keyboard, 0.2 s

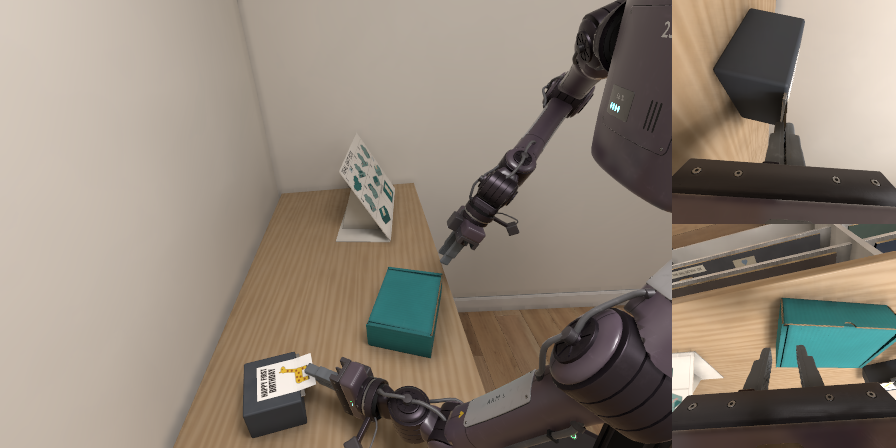R 217 543 730, -50 86 8, -16 0 -99, 30. L -113 593 454, -83 11 54, -15 -99 -3, 0. Base. Camera 1494, -6 50 86, 99 11 0

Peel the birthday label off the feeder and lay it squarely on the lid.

-
